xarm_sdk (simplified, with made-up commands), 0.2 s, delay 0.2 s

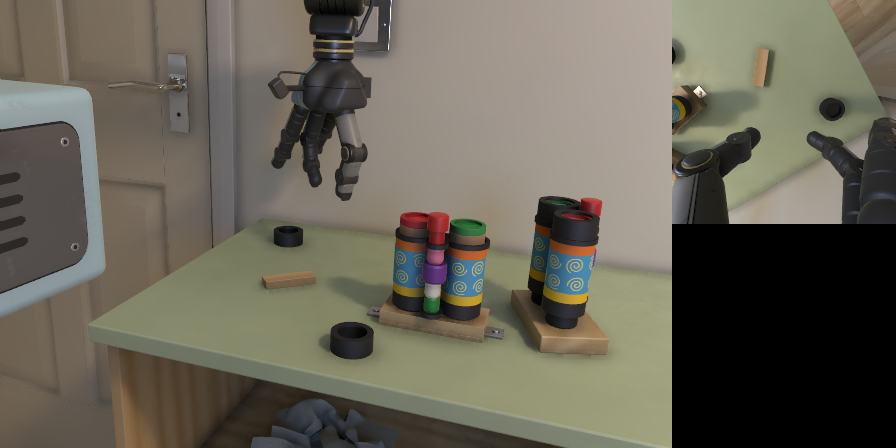R 838 109 917, -1 0 -100, 55 84 -1, 62, tips 0 -44 176, 30 117 163, 0 42 178, -30 123 159. Camera -14 -318 1144, 86 42 -30, 44 -90 3
arm.set_servo_cartesian([838.4, 108.9, 916.6, -179.7, -0.6, 146.8])
arm.set_gripper_position(348)
arm.move_thumb(0.0, -44.0, 176.0)
arm.move_index(30.3, 117.5, 163.2)
arm.move_middle(0.0, 41.6, 178.2)
arm.move_ring(-30.3, 122.7, 158.9)

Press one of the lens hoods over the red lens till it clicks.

arm.set_servo_cartesian([877.4, 186.4, 871.7, -179.9, -0.1, 158.3])
arm.set_gripper_position(351)
arm.move_thumb(0.0, -44.5, 176.1)
arm.move_index(30.3, 120.5, 160.2)
arm.move_middle(0.0, 41.9, 178.3)
arm.move_ring(-30.3, 125.0, 157.3)
